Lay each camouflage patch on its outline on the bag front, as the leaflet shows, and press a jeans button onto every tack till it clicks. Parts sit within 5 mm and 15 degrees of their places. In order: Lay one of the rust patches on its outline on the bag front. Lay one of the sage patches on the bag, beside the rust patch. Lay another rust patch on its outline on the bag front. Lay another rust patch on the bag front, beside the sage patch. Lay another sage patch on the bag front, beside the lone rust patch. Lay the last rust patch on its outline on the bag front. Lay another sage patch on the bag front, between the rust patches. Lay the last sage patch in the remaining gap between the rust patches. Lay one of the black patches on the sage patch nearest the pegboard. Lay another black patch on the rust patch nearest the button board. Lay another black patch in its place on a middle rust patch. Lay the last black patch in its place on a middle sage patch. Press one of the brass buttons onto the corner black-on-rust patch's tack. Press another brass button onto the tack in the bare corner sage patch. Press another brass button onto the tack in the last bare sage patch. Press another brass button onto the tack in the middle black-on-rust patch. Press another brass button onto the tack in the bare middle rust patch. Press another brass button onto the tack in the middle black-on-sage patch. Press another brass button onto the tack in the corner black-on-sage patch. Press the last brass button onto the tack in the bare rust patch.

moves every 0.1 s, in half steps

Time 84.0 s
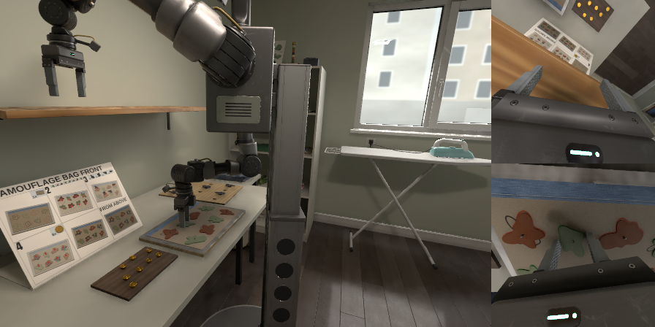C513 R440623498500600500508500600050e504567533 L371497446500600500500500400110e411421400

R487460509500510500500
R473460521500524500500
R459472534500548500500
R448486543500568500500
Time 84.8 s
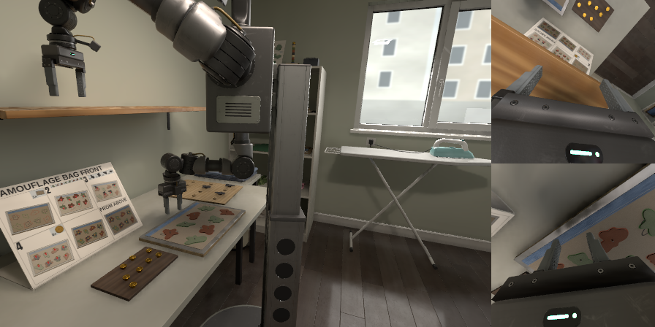C513 R423616512500600500572500570050e497567527 L371497446500600500500500400110e411421400

R433498564500586500500
R437498565500584500500
R439498568502584501500
R440500570502584501500
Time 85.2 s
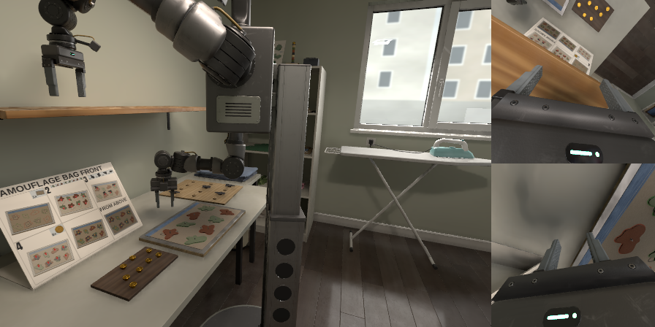C513 R410616525501600500598499519050e487568529 L371497446500600500500500400110e411421400

R441500573502584501500
R446500572499584502500
R449498577501586502500
R455498576502584501500
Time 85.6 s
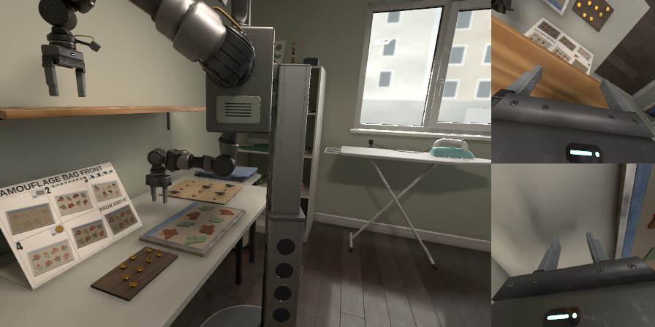C513 R399616539500600500593500462050e477567535 L371497446500600500500500400110e411421400

R460498580502584501500
R463500583500586500500
R469500585500584500500
R475500586500584500500
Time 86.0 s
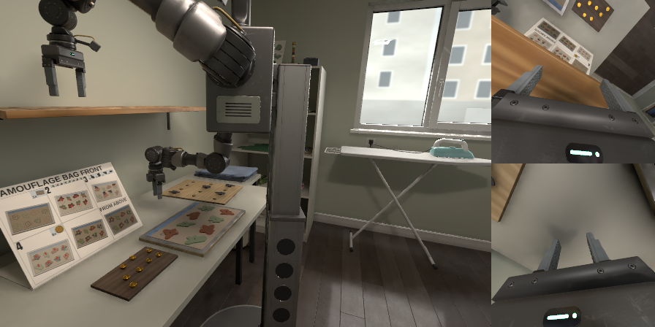C513 R392616555500600500557499418050e468565540 L371497446500600500500500400110e411421400

R485498587502584501500
R493498590502586501500
R503498588502584501500
R510500588500584500500
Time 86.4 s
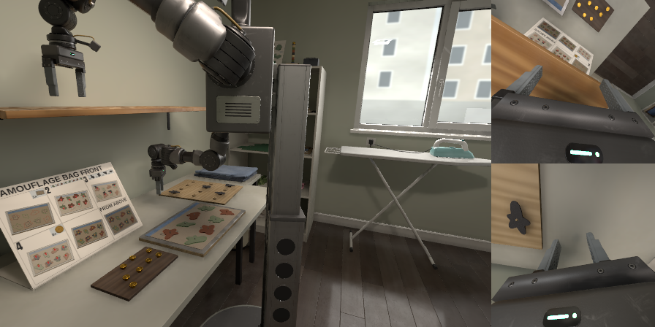C513 R390616572500600500503500400050e463563547 L371497446500600500500500400110e411421400

R521502585500580500500
R528502583500570500500
R535506579502544501500
R537508573
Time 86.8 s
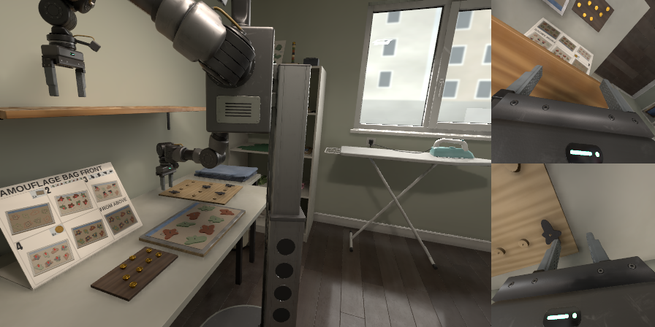C513 R395616588500600500459499409050e462562552 L371497446500600500500500400110e411421400

R533508558
R522504538
R512502516
hold
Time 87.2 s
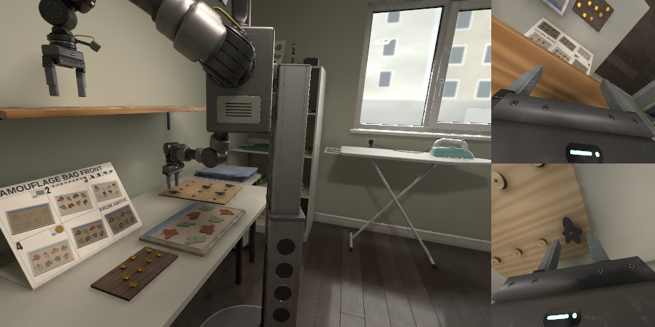C513 R399618597500600500457500410050e464562554 L371497446500600500500500400110e411421400

hold
hold
R500500500
hold
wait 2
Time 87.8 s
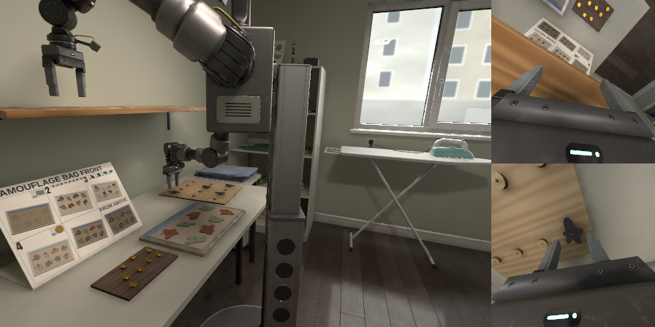C513 R400618597500600500458500409050e464562554 L371497446500600500500500400110e411421400

R498516499
R498532499
R500538500
R500530500
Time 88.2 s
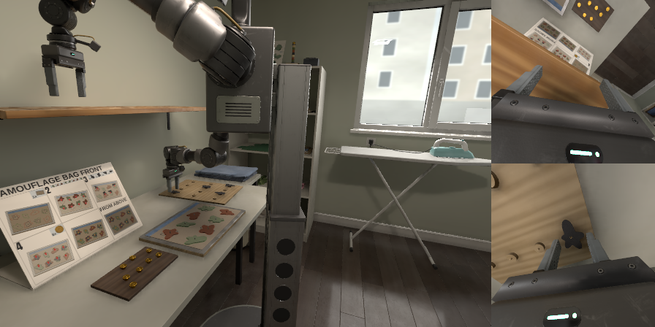C513 R399623597500600500458500409050e462562553 L371497446500600500500500400110e411421400

R500518500
R500508500500502500460
R499502502500502500460
R500500500500500500460
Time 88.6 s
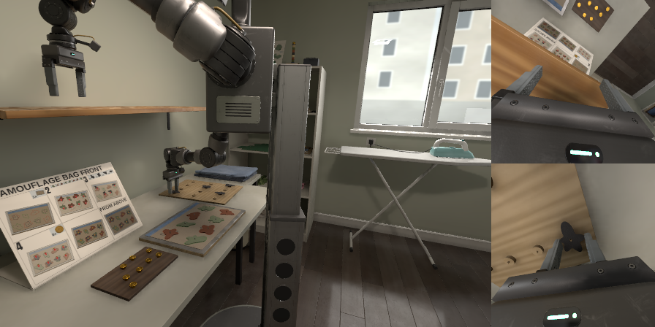C513 R399625597500600500457500410043e462562553 L371497446500600500500500400110e411421400

R500500500500500500490
R500498500500500500490
R500484500500500500490
R501470496500498500500
R502456480500490500500
